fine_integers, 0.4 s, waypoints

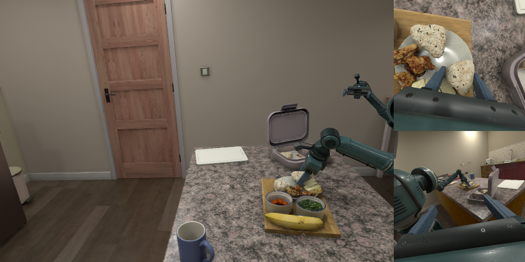R 383 -75 255, -27 96 -7, 96 27 1, 110. L 269 668 60, 44 5 -89, 44 -88 17, 62. Base. Camera -220 1544 597, 76 -57 -32, -62 -78 -7
38320,-7516,25528,-10412,-13908,-9848,11000,26877,66780,5954,29070,7423,7012,6202,0,0,0

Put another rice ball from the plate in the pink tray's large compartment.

38316,-7539,25528,-10410,-13907,-9849,11000,27503,65808,11816,29228,6987,7197,6131,-4,2,0
